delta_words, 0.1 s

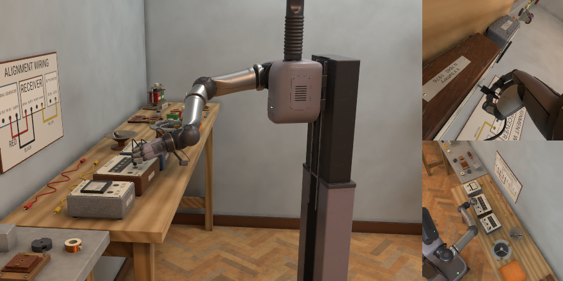R -256 458 1451, -86 35 38, -41 -1 -91, 2, tips 14 28 90, 16 47 91, 6 38 53, -9 36 47. Base. Camera 1418, 0 26 96, 100 0 0

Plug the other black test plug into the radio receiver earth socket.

R right 2 down 10 tipaway 0 close 2t504527482i506477479m500500501r500500500 B500500500
